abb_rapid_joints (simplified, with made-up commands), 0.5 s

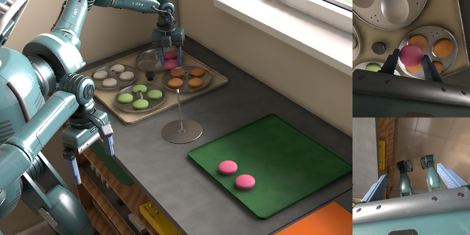R joints 100 16 -78 107 -76 101 -87, 353 0 994, 0 0 -100, 0 -100 0, 110. L joints 59 123 -96 73 -62 64 57, 60 743 834, 1 1 -100, 92 40 2, 52. Torso joints 309. Base. Camera 1168 -748 1824, -50 67 -55, 83 55 -9
T_ROB_R: MoveAbsJ [99.9,15.9,-78.2,106.5,-76.5,100.9,-87.0], v10, fine, tool0;
T_ROB_R: g_MoveTo 110.0;
T_ROB_L: MoveAbsJ [59.0,122.6,-96.2,73.2,-62.2,64.1,56.6], v10, fine, tool0;
T_ROB_L: g_MoveTo 51.8;
Set_torso [309.0];
Set_base [0.0,0.0,0.0];

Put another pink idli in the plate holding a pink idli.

T_ROB_R: MoveAbsJ [100.0,15.9,-78.2,106.5,-76.4,100.9,-87.0], v10, fine, tool0;
T_ROB_L: MoveAbsJ [67.1,118.6,-107.5,51.9,-55.8,67.9,50.8], v200, fine, tool0;
T_ROB_L: g_MoveTo 50.5;
Set_base [0.1,0.0,0.0];
